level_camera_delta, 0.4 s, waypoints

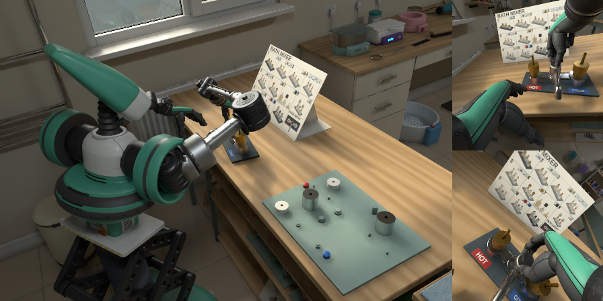R -49 818 1346, -1 100 1, 85 0 53, 22, tips 14 29 124, 24 64 125, 7 67 125, -10 43 56, -22 42 51. L -218 854 1363, 36 89 -29, -70 5 -72, 96, tips 15 12 123, 21 -106 124, 4 -106 125, -13 -107 122, -28 -104 102. Base. Camera 927, -6 58 81, 100 10 0

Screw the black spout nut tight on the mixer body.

R500500499499507500486t507525491i498488496m499486494r500500500l501499501 L500500499 B500500500
